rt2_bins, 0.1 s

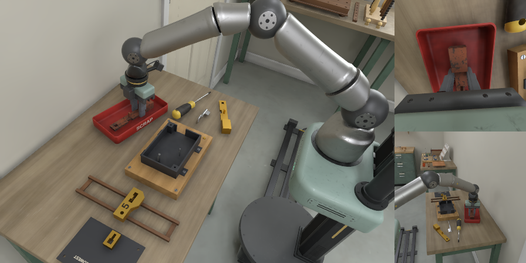R 681 176 20, 0 0 -100, -97 24 1, 26. Camera 268 756 665, 22 -66 -72, -90 -43 12

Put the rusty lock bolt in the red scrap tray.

0 128 128 127 128 128 128 255
